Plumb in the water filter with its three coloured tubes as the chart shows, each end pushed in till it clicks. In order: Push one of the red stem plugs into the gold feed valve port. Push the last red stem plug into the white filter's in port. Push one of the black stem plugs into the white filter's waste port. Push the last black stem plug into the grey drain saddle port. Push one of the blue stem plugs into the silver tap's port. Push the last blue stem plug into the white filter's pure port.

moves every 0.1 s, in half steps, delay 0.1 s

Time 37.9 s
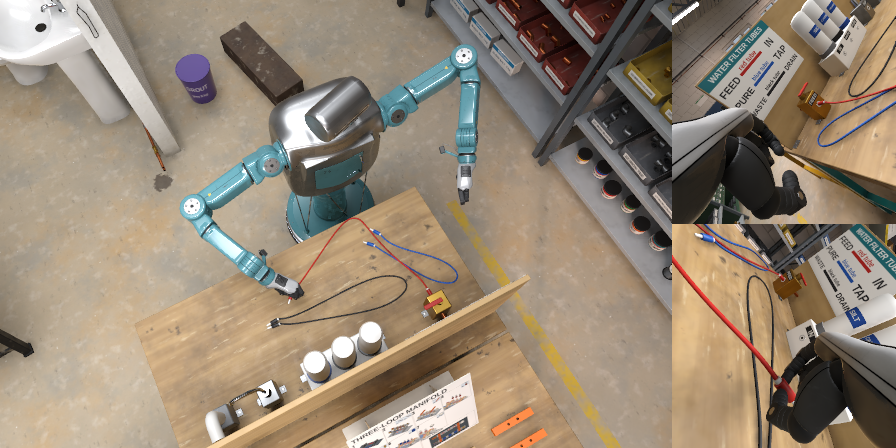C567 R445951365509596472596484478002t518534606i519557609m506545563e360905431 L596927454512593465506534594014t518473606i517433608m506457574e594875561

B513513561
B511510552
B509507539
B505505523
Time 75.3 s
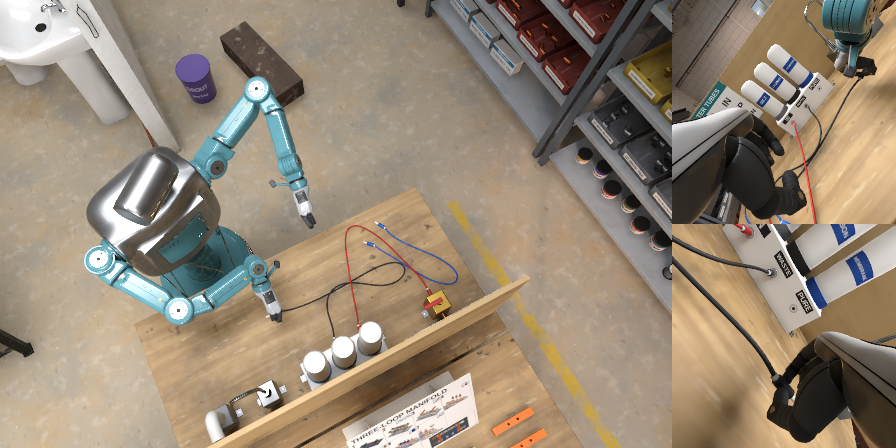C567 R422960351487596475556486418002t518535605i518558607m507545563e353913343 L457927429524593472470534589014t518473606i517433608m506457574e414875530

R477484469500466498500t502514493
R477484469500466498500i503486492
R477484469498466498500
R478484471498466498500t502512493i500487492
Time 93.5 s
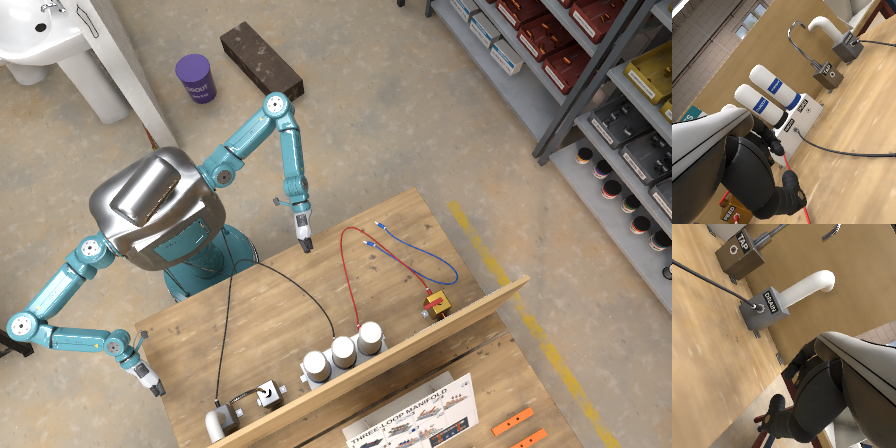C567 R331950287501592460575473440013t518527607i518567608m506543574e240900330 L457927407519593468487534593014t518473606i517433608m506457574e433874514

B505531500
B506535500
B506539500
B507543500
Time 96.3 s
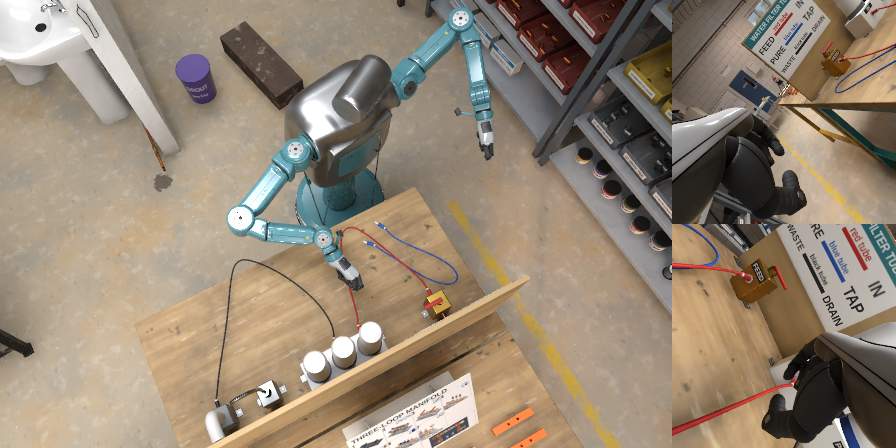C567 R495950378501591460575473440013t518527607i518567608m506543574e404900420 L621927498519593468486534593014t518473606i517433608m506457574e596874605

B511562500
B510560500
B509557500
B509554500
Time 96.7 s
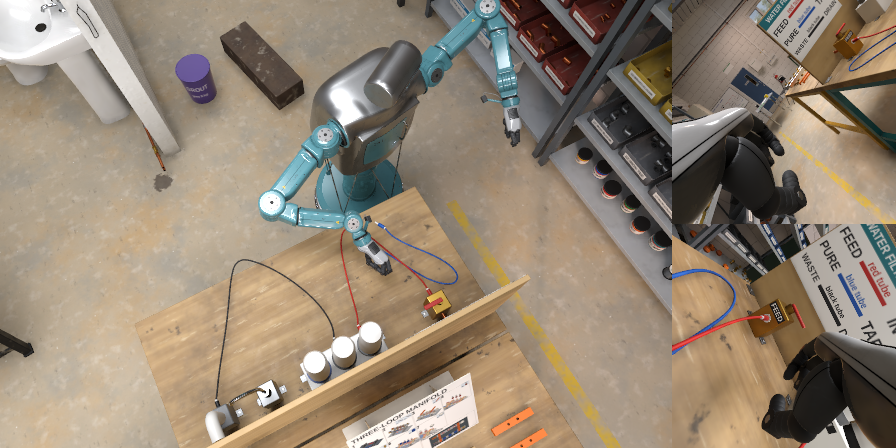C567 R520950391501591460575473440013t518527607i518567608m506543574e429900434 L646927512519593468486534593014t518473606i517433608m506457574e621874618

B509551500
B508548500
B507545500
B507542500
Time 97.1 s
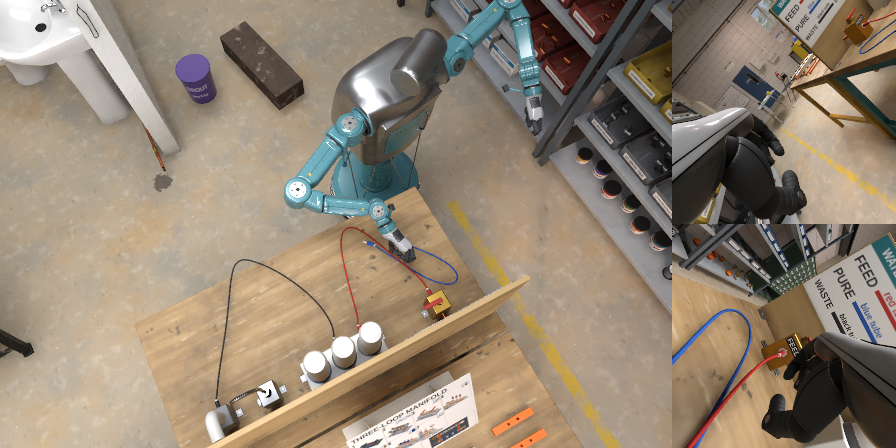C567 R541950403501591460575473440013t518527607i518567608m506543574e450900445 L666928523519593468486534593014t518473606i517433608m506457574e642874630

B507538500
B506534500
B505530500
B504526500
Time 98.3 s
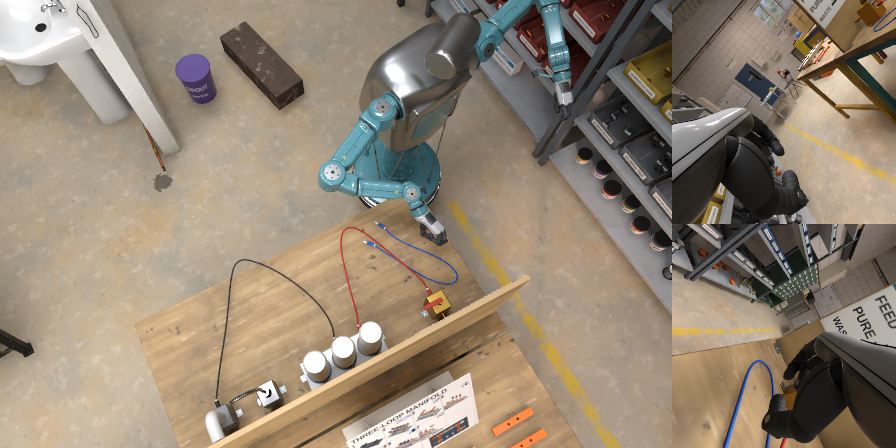C567 R567949418501591460575473440013t518527607i518567608m506543574e476900460 L693927538519593468486534593014t518473606i517433608m506457574e669874644

hold
hold
R498500500
R492500499502506500500
R477500497506518497500
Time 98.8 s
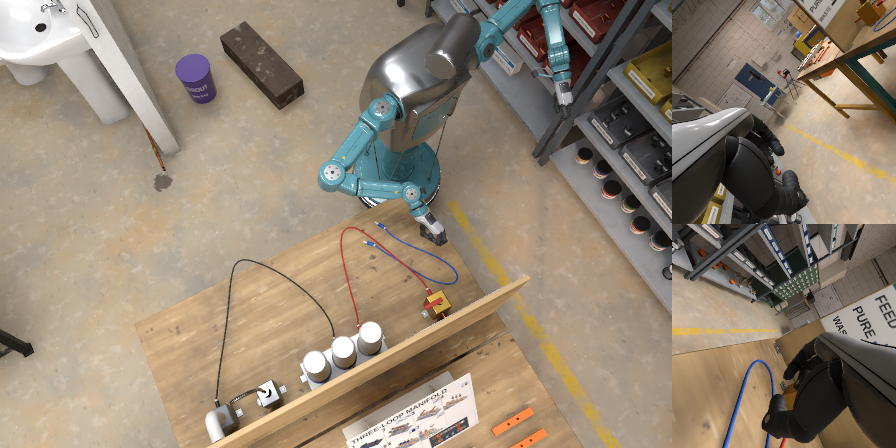C567 R567950418501591460575473440013t518527607i518567608m506543574e476900460 L693927538519593468486534593014t518473606i517433608m506457574e668874644

R459500496510532497500
R441498496512544496500e484510514
R425494498513554494500e482508517
R407492501512564496500e477504521
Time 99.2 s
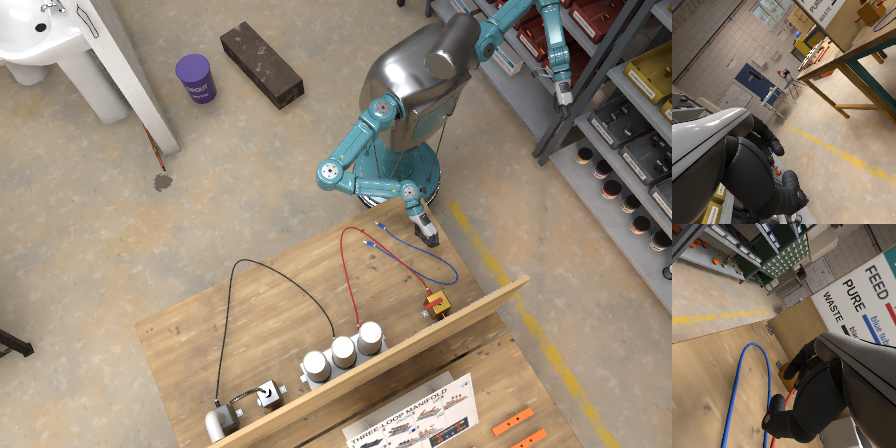C567 R559949417495594466560475424013t518527607i518567608m506543574e474901462 L693927538519593468487534593014t518473606i517433608m506457574e669874644

R400484504508568497500e479498521
R394480511504570499500
R395472517500570500500
R404468520496564503500
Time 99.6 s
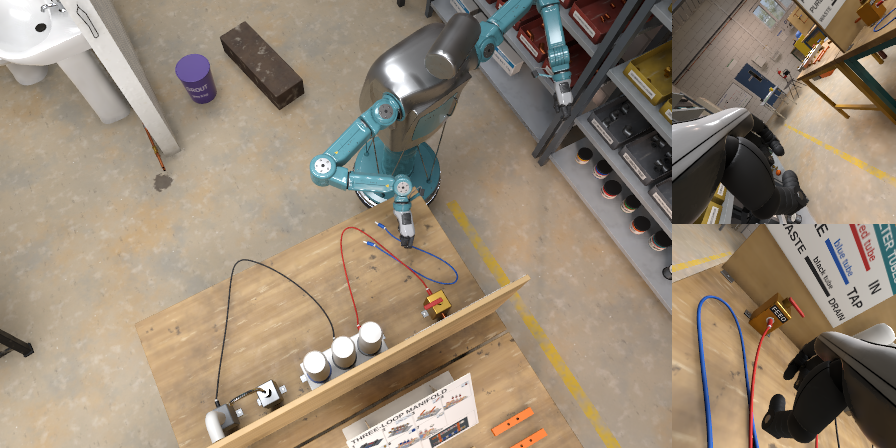C567 R537947419484596477516479403013t518527607i518567608m506543574e468900467 L693927538519593468487534593014t518473606i517433608m506457574e668874644

R416466522493556505500
R432468522493546505500
R450474517493534505500e495486507 Le498500500
R471484510494520503500
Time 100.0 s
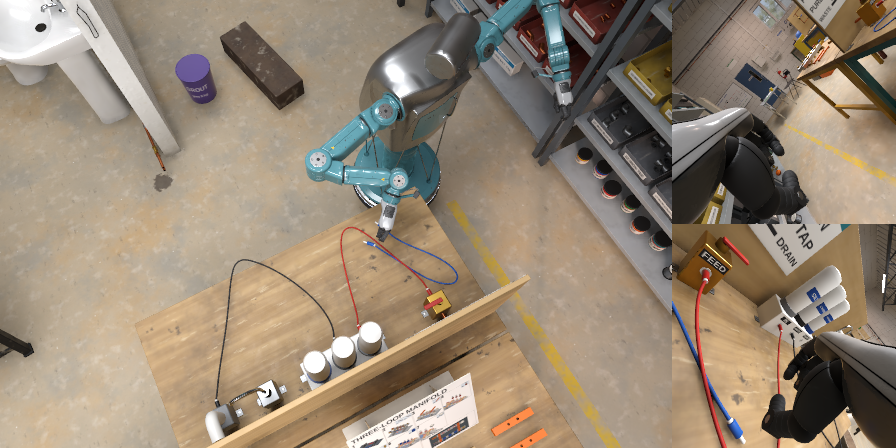C567 R519940423475595481476475406013t518527607i518567608m506543574e465897470 L693927538519593468487534593014t518473606i517433608m506457574e668874644

R485494506
hold
hold
R493534495500506502500
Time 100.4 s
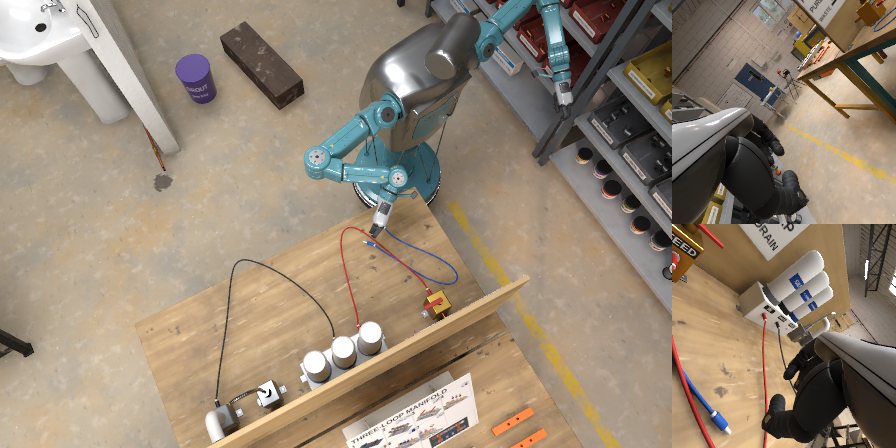C567 R515937425472594481468472409013t518527607i518567608m506543574e464895471 L693927538519593468486534593014t518473606i517433608m506457574e669874644

R486568490500510502500
R484582488500510502500
R484574488500510500500
R491546493500506500500
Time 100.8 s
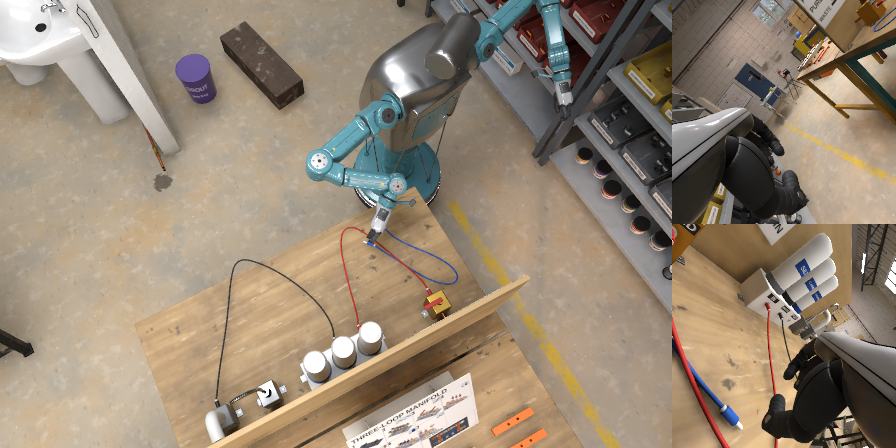C567 R512949423470594483463472411013t518527607i518567608m506543574e465898470 L693927538519593468486534593014t518473606i517433608m506457574e669874644

R498516498
R500502500
hold
R500502500502500500500
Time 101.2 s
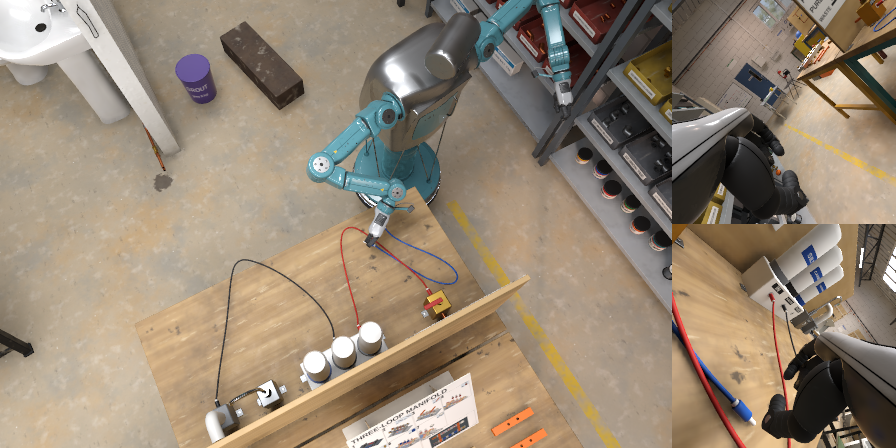C567 R511955422469594484461472412013t518527607i518567608m506543574e466900469 L693927538519593468486534593014t518473606i517433608m506457574e669874644

R500514498513500494500
R499526496525500490500
R499532496529500488500
R499534496531500488500
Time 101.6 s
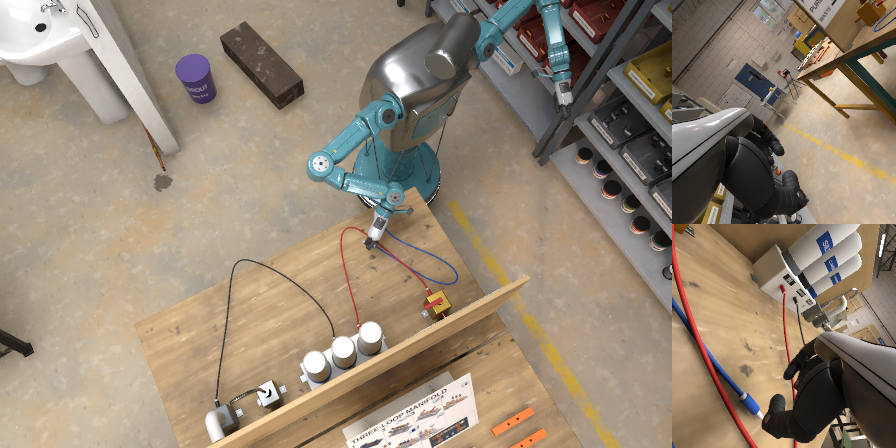C567 R511959422474596496460485410013t518527607i518567608m506543574e466899469 L693927538519593468486534593014t518473606i517433608m506457574e669874644

R497536496531500488500
R497536494529498490500
R497534496521498493500
R500530498513500494500
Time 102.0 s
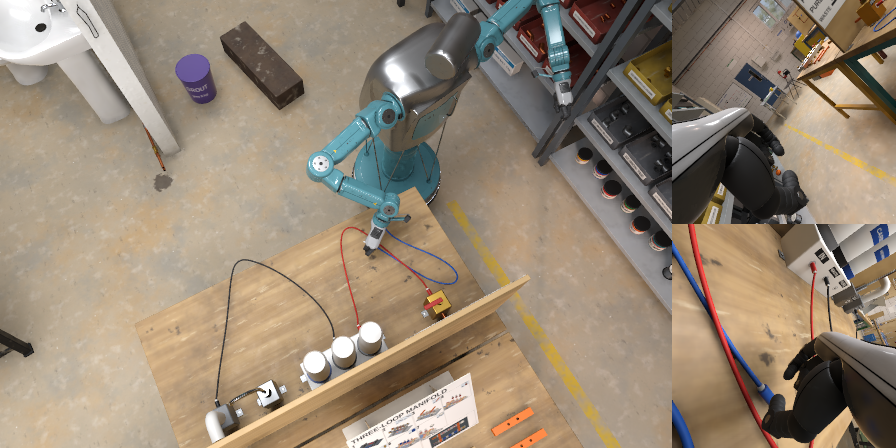C567 R511967422481597516460508409013t518527607i518567608m506543574e466899469 L693927538519593468487534593014t518473606i517433608m506457574e669874644

R500528500
R500526500t500502500i500498500
R495516497492496503500t500502499i500498499
R493504491485494506500t500502500i500498500
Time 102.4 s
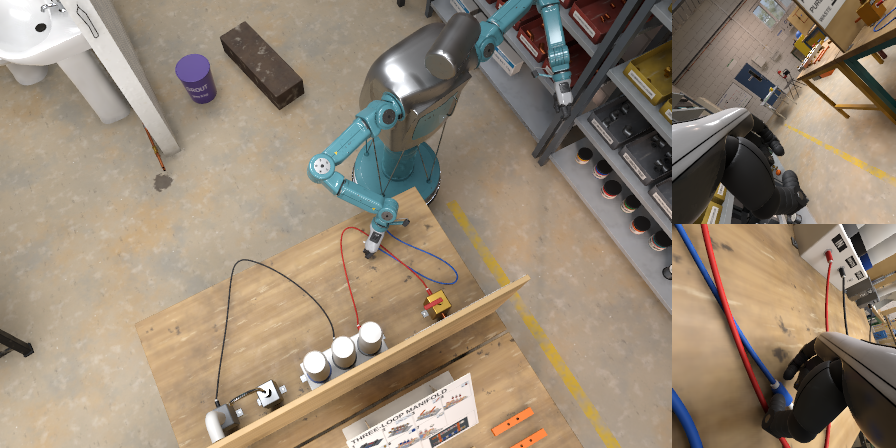C567 R511972422483597520460511409012t518528607i518566608m506543574e467901468 L693927538519593468486534593014t518473606i517433608m506457574e669874644

R490502489483492506500t500502499i500499500
R490500489483492506500t500504499i501497499m500500498
R490500489483492506500t499500500i500500501m500500501
R490500489483492506500i500501500
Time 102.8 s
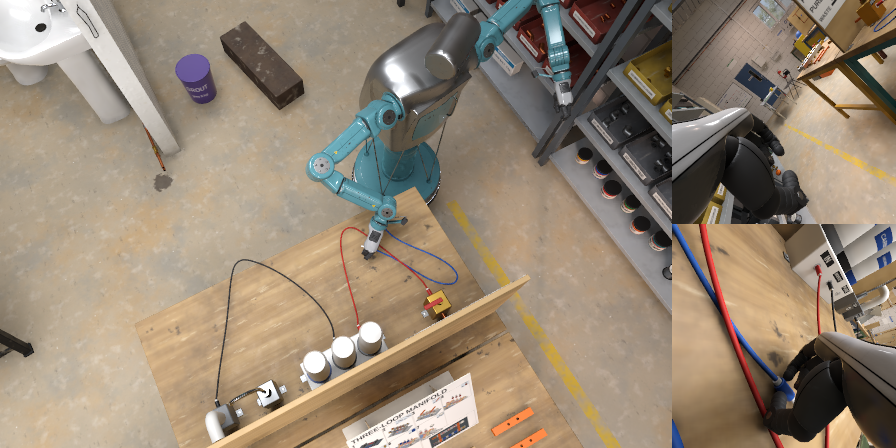C567 R509972419477597506465498406008t518530606i518564607m506543573e466900469 L693927538519593468486534593014t518473606i517433608m506457574e669874644

hold
R495502497
hold
Rt500505500i500495500
hold
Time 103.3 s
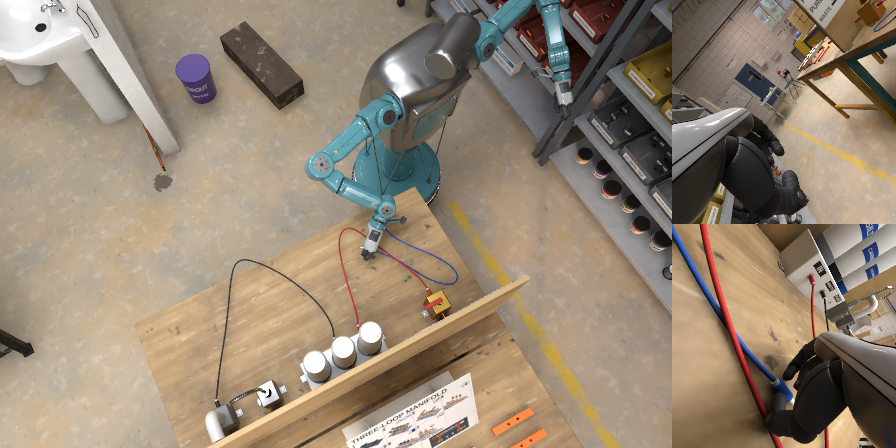C567 R508972418475597500468492406011t517529607i518565607m506543574e465900470 L693927538519593468486534593014t518473606i517433608m506457574e669874644

hold
Ri501495500
Ri501495500
Rt501503499i501495500
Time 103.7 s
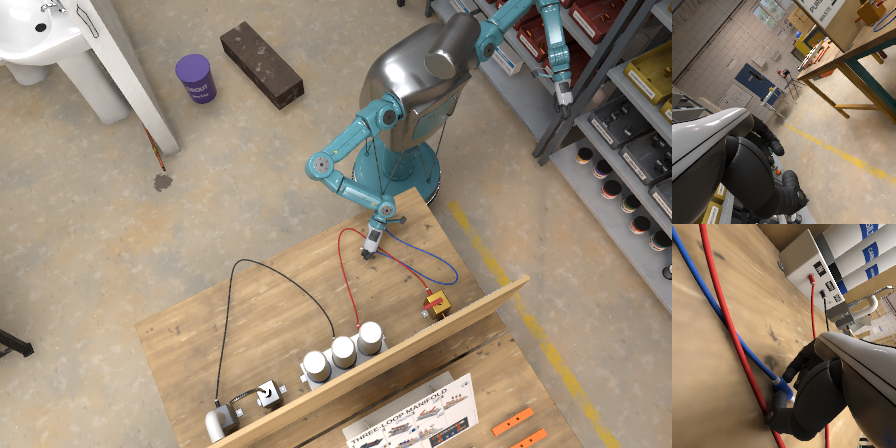C567 R508972418475597500468492406006t517532607i518560608m506543574e465900470 L693927538519593468486534593014t518473606i517433608m506457574e669874644

Rt501500499i500499499
Rt501505498i500496498m500500498
Rt501508496i501493496m500500497
Rt501510496i501491496
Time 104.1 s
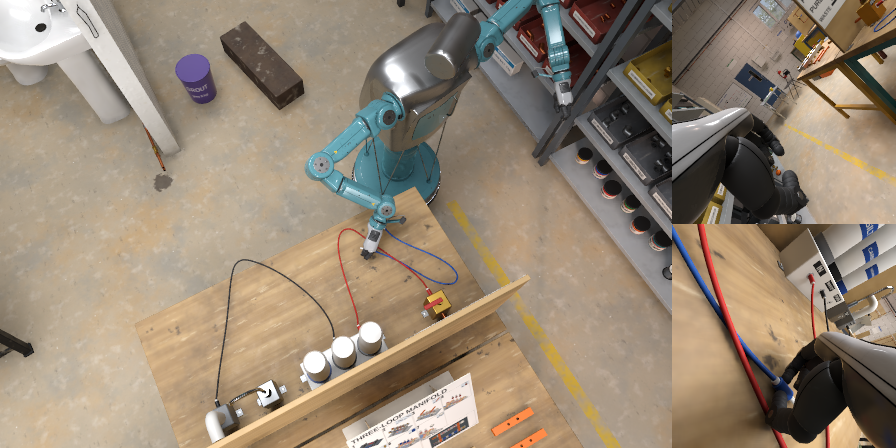C567 R508972418475597500468492406004t517532606i519558608m506543574e465900470 L693927538519593468487534593014t518473606i517433608m506457574e669874644

Rm500500497
Rm500500497
Ri502491495m500500497
Rm500500497
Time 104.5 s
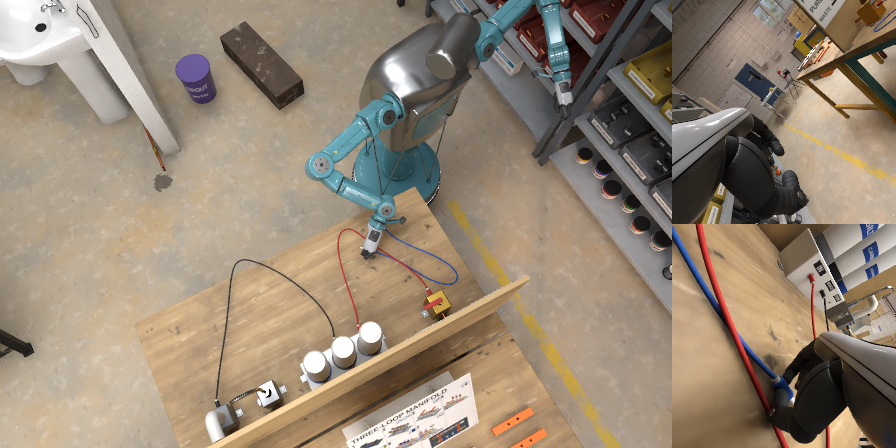C567 R508972418475597500468492406002t517534606i518557608m506543570e465900470 L693927538519593468486534593014t518473606i517433608m506457574e669874644

hold
Rm500500497
hold
R500490500t502513494i502487492m500500497
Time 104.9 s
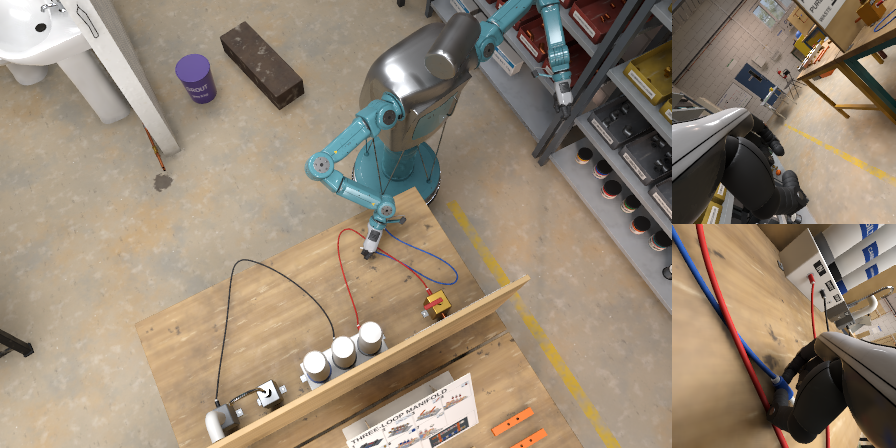C567 R507972418475597500468492406002t517534606i519557608m506543567e465900470 L693927538519593468486534593014t518473606i517433608m506457574e669874644

R500468500t502515492i503485490m500501498
R503452494500496500500i502484490
R506450487500490500500t502515492m500501498
R511456476498482500500
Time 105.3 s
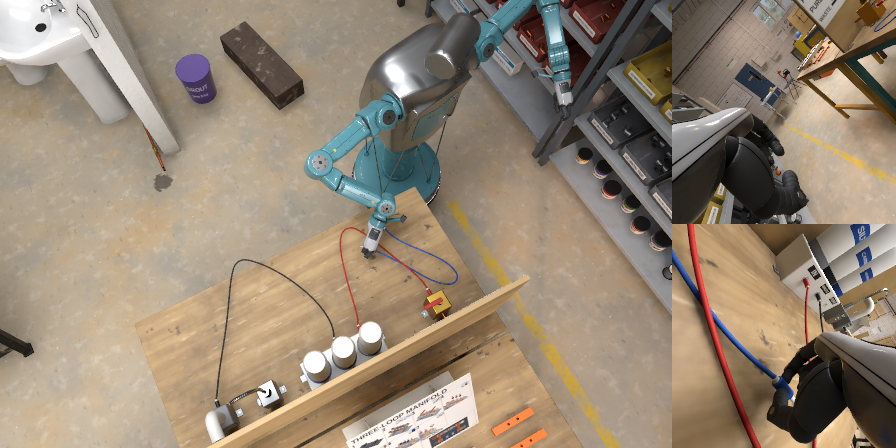C567 R508967417475597500469492405002t517534606i519557608m506544564e464897471 L693927538519593468487534593014t518473606i517433608m506457574e669874644

R516462469498472500500
R517464463498466500500
R517464461496464501500
R519464461496464499500
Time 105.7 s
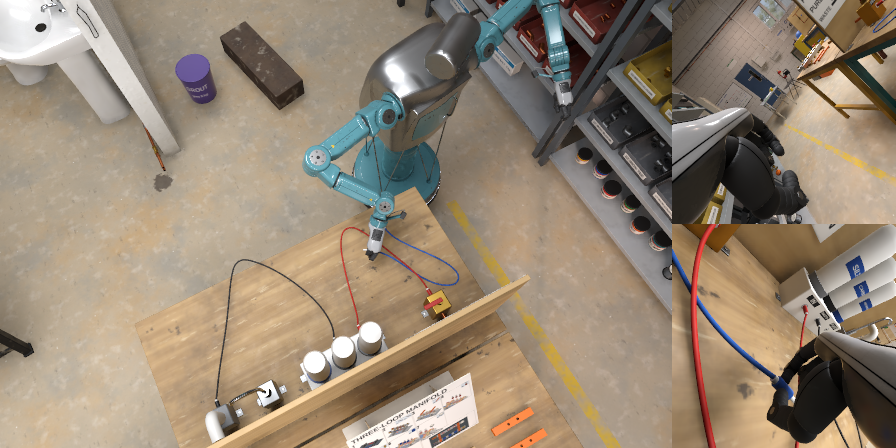C567 R511958411475597494487491401002t517534606i519557609m506545562e463894472 L693927538519593468486534593014t518473606i517433608m506457574e669874644

R519464461498464498500
R521462461498464498500
R519464461496464499500
R518464459496466499500
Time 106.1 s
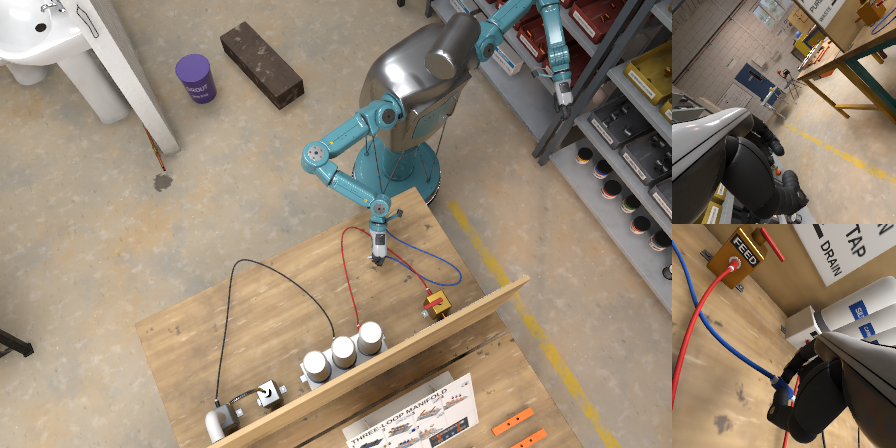C567 R515950402478597486514489402001t517535606i519557609m506545562e462892474 L693927538519593468487534593014t518473606i517433608m506457574e669874644

R518466459498466500500
R514472470498472500500
R506486485
hold
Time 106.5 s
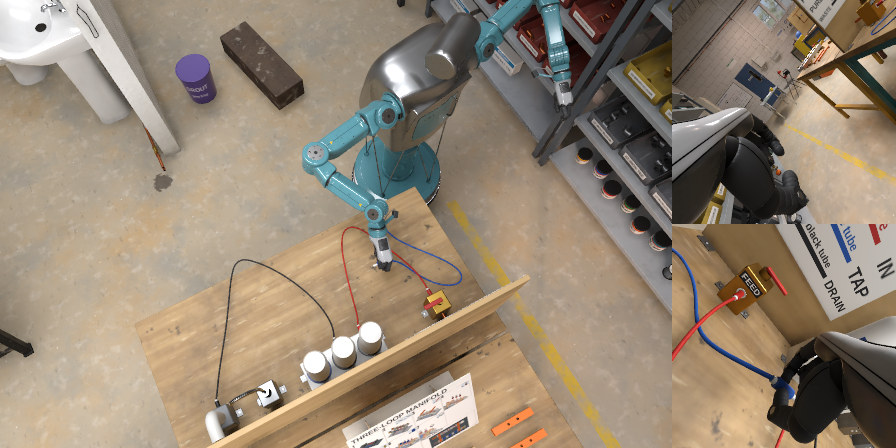C567 R519943394482596479537487408001t517535606i519557609m506545562e462892473 L693927538519593468486534593014t518473606i517433608m506457574e669874644

hold
hold
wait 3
B500498500
B499494500
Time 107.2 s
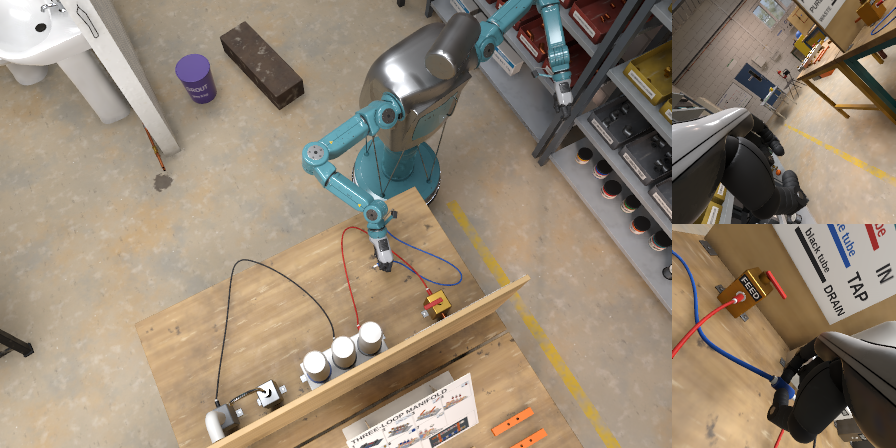C567 R519942394482596479538487408001t517535606i519557609m506545562e462892473 L693927538519593468486534593014t518473606i517433608m506457574e669874644

B499489500
B498482500
B497476500
B497471500
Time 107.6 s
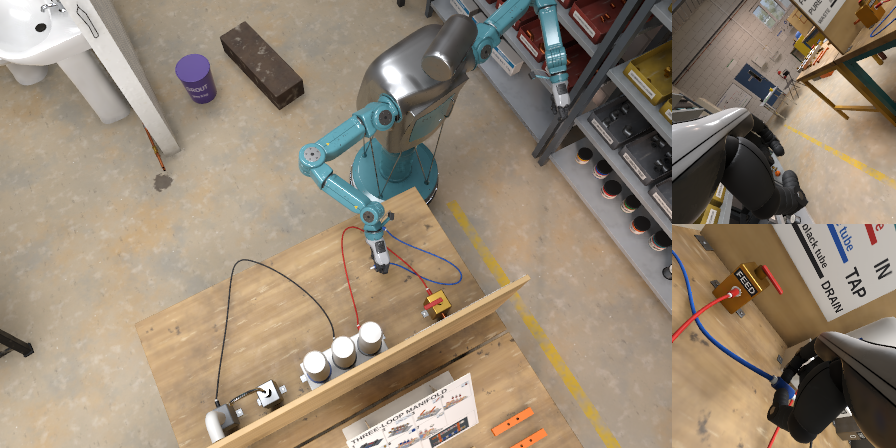C567 R515942391482596479538487408001t517535606i519557609m506545562e458892471 L689928535519593468486534593014t518473606i517433608m506457574e664874642

B496465500
B496460500
B495455500
B494451501
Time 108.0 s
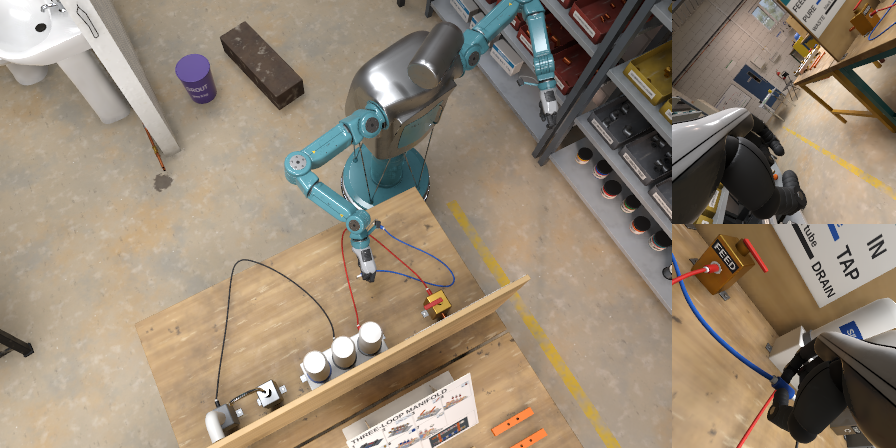C567 R502942383482596479538487408001t517535606i519557609m506545562e446892463 L676928527519593468486534593014t518473606i517433608m506457574e652874634

R500500500 B494446501
B494443500
B493439500
B493436500
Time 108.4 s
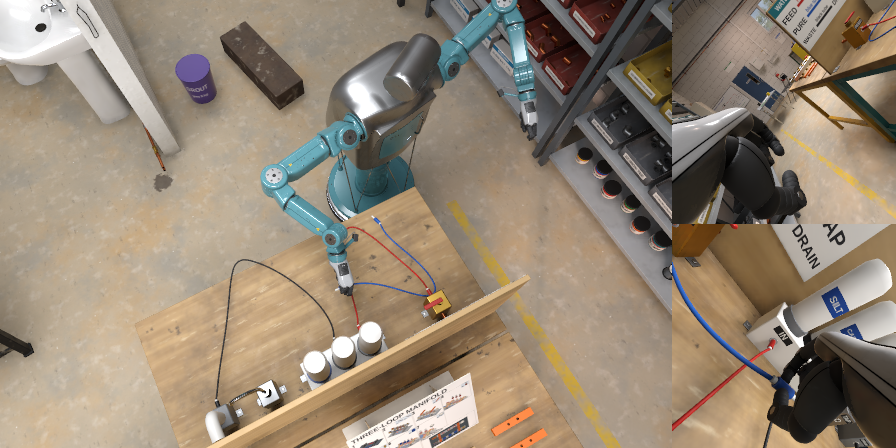C567 R482942370482596479538487408001t517535606i519557609m506545562e426892450 L656927515519593468486534593014t518473606i517433608m506457574e631874621

B493434500
B493432500
B492430501
B492429501
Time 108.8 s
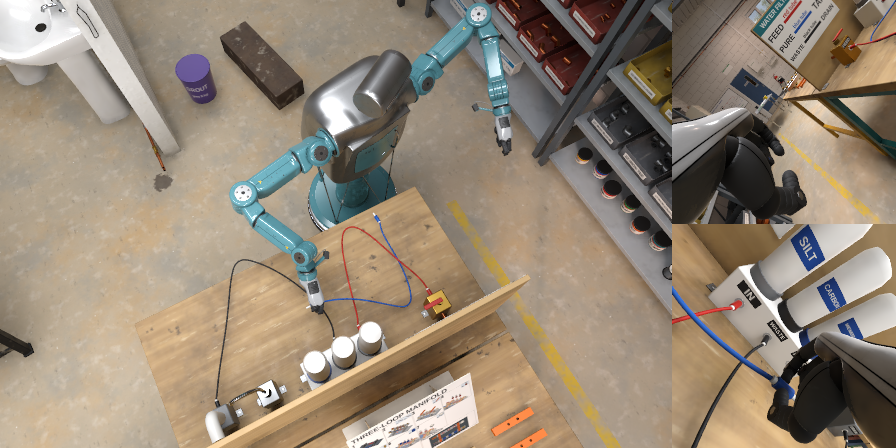C567 R457942354483596479538487408001t517535606i519557609m506545562e401892434 L631927499519593468486534593014t518473606i517433608m506457574e606874605

B492429500
B492429500
B492430500
B492431500
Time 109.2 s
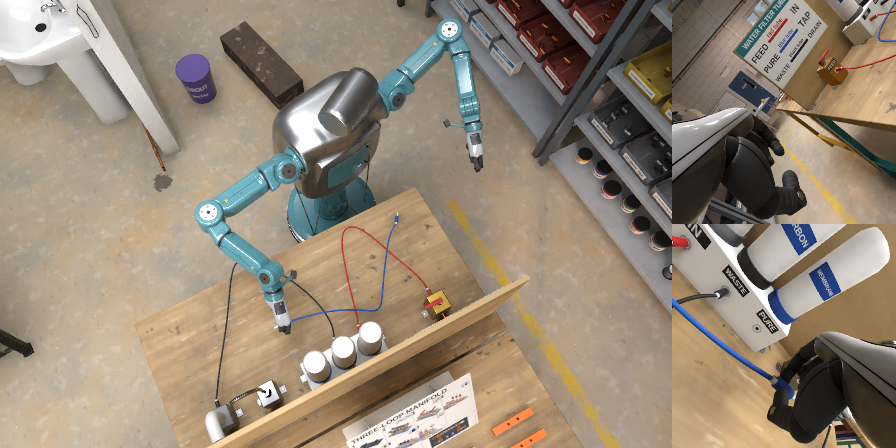C567 R430942337483596479538487409001t517535606i519557609m506545562e374892417 L604927482519593468486534593014t518473606i517433608m506457574e579874588

B493432501
B493434501
B493437500
B493440500
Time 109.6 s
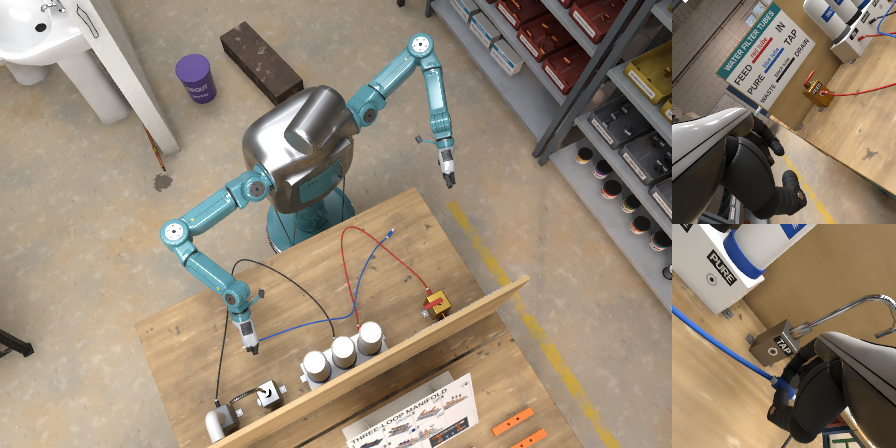C567 R405943321483596479538487409001t517535606i519557609m506545562e348892400 L578927465519593468486534593014t518473606i517433608m506457574e553874572

B494443500
B494447500
B495452500
B495456501
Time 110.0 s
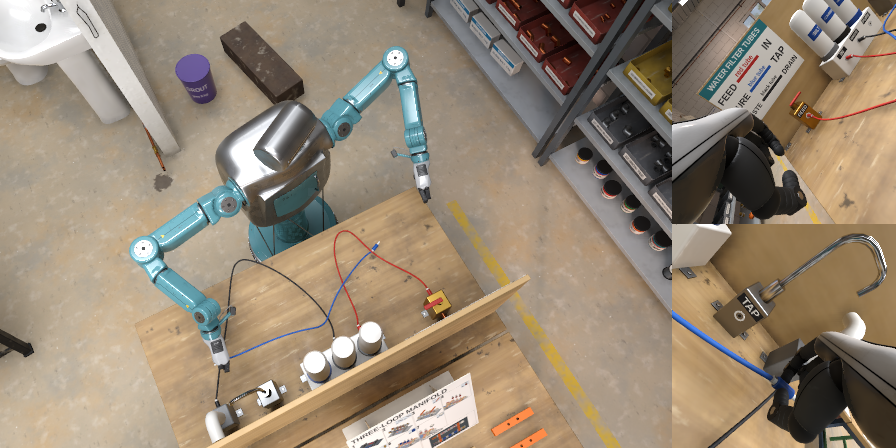C567 R383943307483596479538487409001t517535606i519557609m506545562e326892386 L556927452519593468486534593014t518473606i517433608m506457574e531874558

B496461501
B496466500
B497472500
B498478500
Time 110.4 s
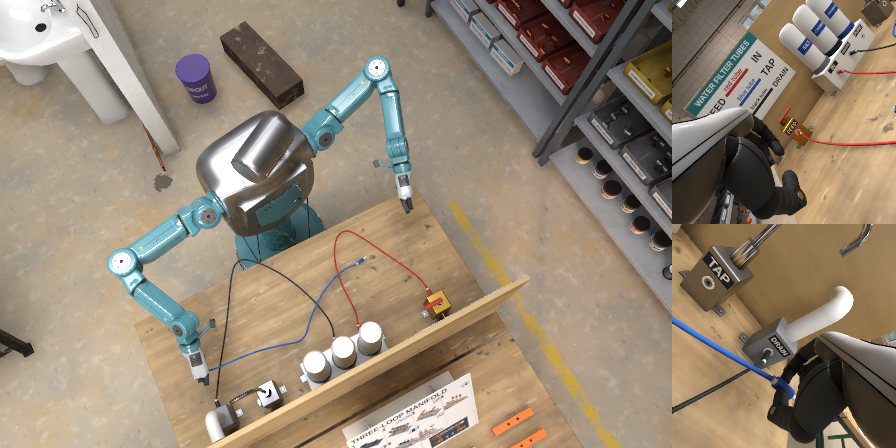C567 R368943297483596479539487409001t517535606i519557609m506545562e311892377 L541927442519593468486534593014t518473606i517433608m506457574e516874549

B498484500
B498489500
hold
hold
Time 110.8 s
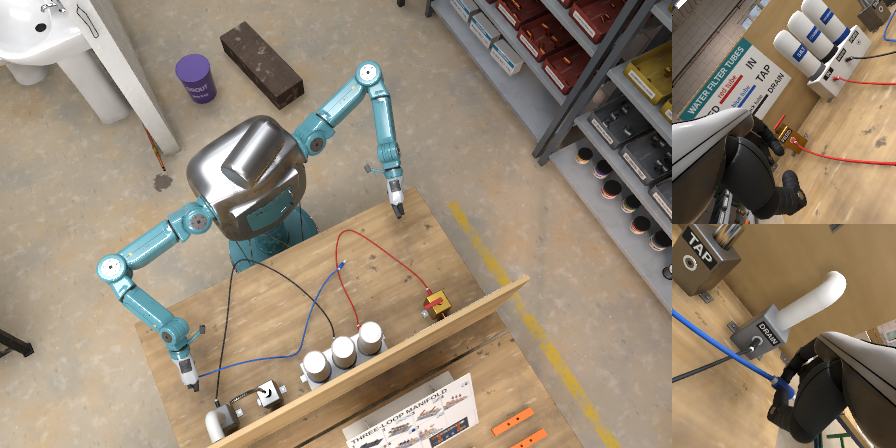C567 R361943293483596479539487409001t517535606i519557609m506545562e304892372 L535927438519593469486534593014t518473606i517433608m506457574e509874545

hold
hold
hold
hold
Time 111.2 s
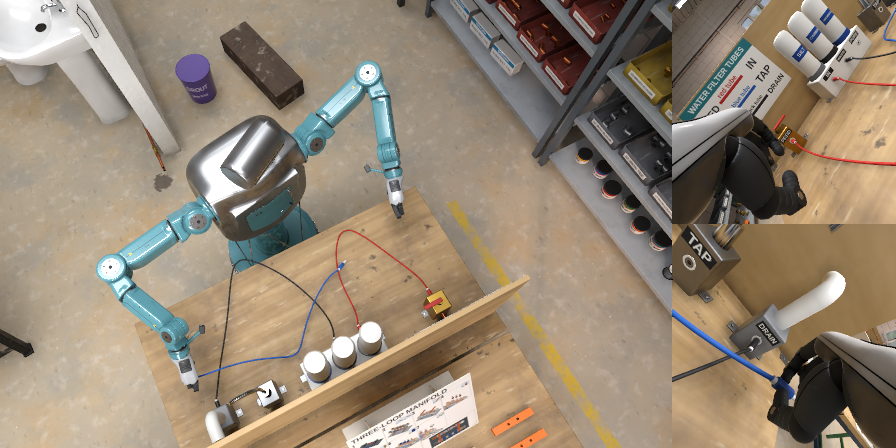C567 R361942293483596479539487409001t517535606i519557609m506545562e304892372 L535927438519593468486534593014t518473606i517433608m506457574e509874545

hold
R499498506500484498500
R500498514500468498500
R498496516500464498500
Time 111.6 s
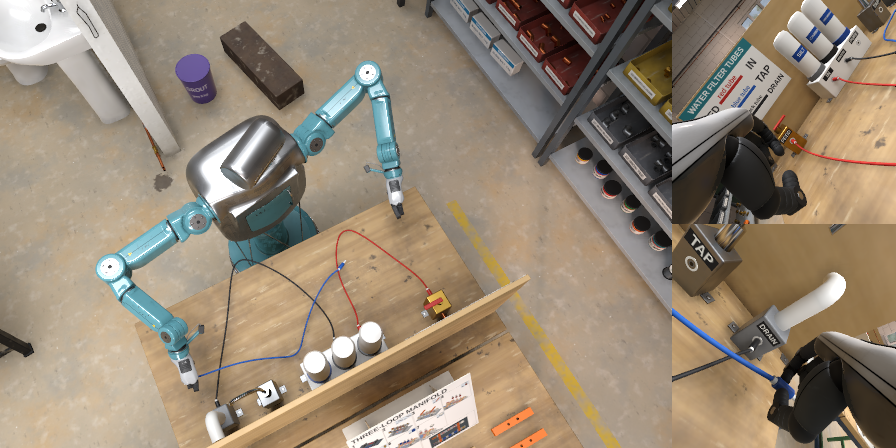C567 R361942293484596478543487410001t517535606i519557609m506545562e304891373 L535927438519593468486534593014t518473606i517433608m506457574e509874545

R498496516499464496500
R498496516499462496500
R498496516497462496500
R498496514497462496500
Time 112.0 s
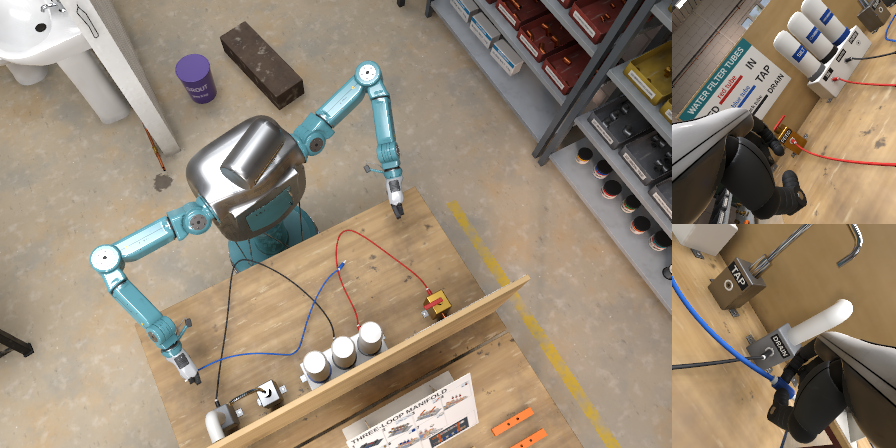C567 R361942297492596474565485426001t517535606i519557609m506545562e301884379 L534927438519593468486534593014t518473606i517433608m506457574e509874545

R498496512499464496500
R498496512500464498500
R500496514500462498500
R502496516499460496500
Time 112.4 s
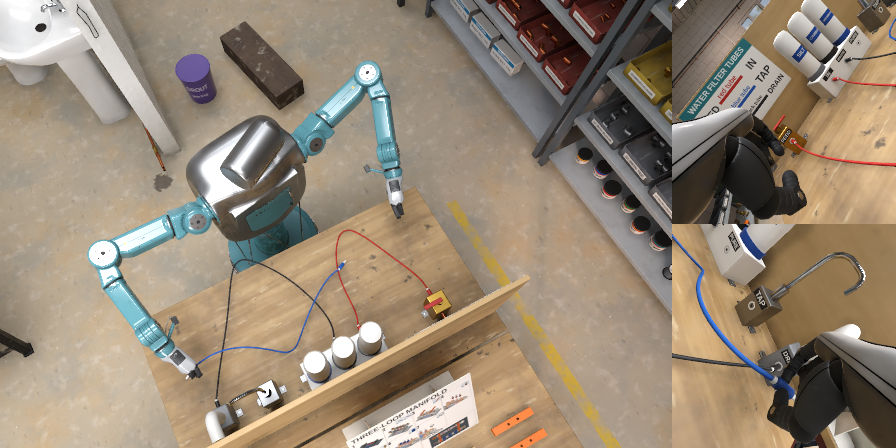C567 R361941300502596472582483446001t517535606i519557609m506545562e299883382 L534927438519593468486534593014t518473606i517433608m506457574e509874545

R502498516499462496500
R504498514498462498500t503515492
R504500514498462498500
R506500511499462496500
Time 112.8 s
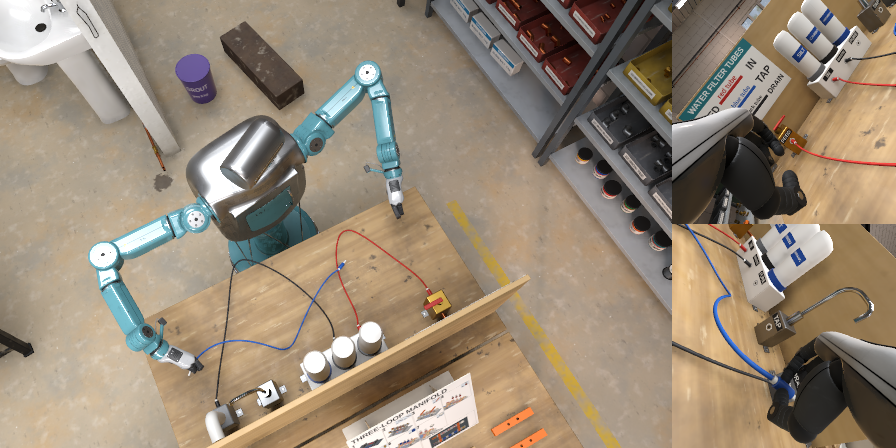C567 R362940303512595473594480471001t517535606i519557609m506545562e298888381 L534927438519593468486534593014t518473606i517433608m506457574e509874545

R508500511499462496500
R510502511500462498500
R510504513500462498500
R516504514498464498500
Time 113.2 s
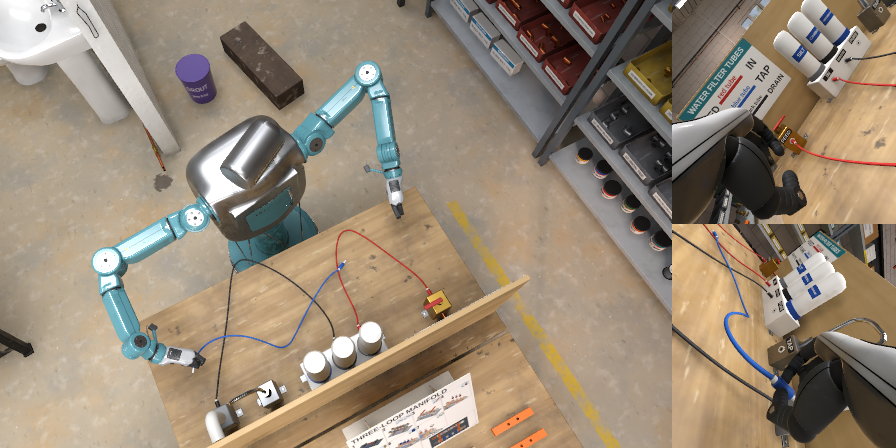C567 R364940306521595476597478498001t518535606i519557609m506545562e300892378 L534927438519593468486534593014t518473606i517433608m506457574e509874545

R527508516498466498500
R549518521500470498500
R570528525502476500500
R578532523502482500500
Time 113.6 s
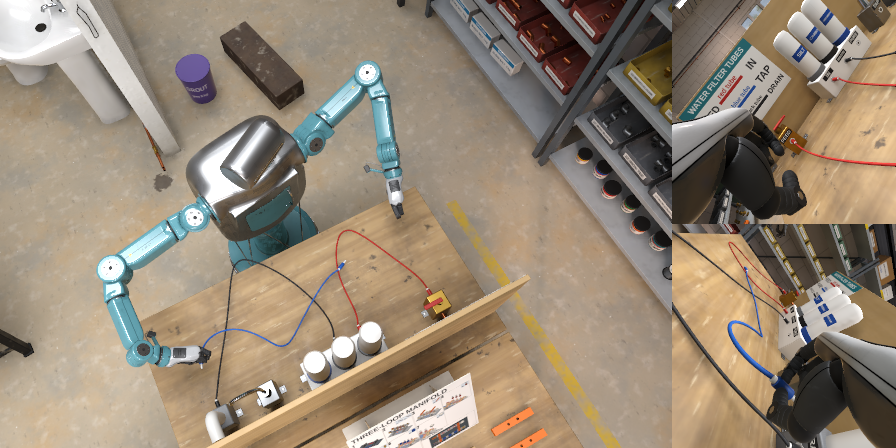C567 R371942309528594481594476523001t518535606i519557609m506545562e304895372 L534927438519593468486534593014t518473606i517433608m506457574e509874545

R581532519502484498500
R581532517500484498500
R581534517500484498500
R581534515500484500500
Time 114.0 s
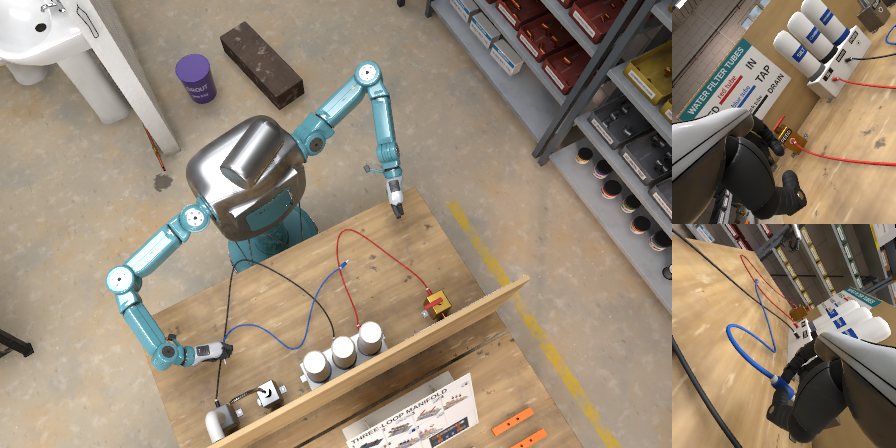C567 R388949314531594486590475535001t518535606i519557609m506545562e311901365 L534927438519593468486534593014t518473606i517433608m506457574e509874545

R581534515502484500500
R581532517502484498500
R573530516500486498500e550522471
R546518510
